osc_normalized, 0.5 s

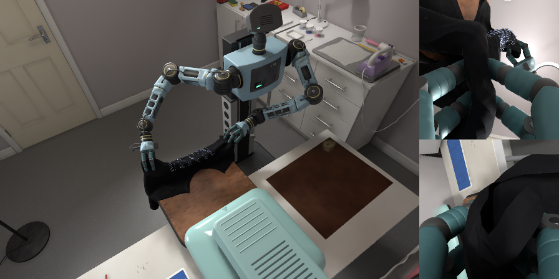R 130 -728 921, 77 -35 -53, -48 22 -85, 1, tips 18 -5 132, 19 12 132, -19 10 132, -19 -6 132. L 185 -299 905, 5 -98 -19, 2 -19 98, 0, tips 18 0 128, 19 -16 129, -19 -18 130, -19 0 128. Camera 995 -825 1991, -59 31 -74, 53 85 -7

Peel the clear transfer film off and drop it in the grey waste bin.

[-0.004, -0.003, -0.001, 0.000, 0.000, 0.000, 1.00, 0.000, 0.000, 0.000, 0.000, 0.000, 0.000, 0.000, 0.000, 0.000, 0.000, 0.000, 0.000, 0.000, 0.000, 0.000, 0.000, 0.000, 0.000, 1.00, 0.000, 0.000, 0.000, 0.000, 0.000, 0.000, 0.000, 0.000, 0.000, 0.000, 0.000, 0.000]
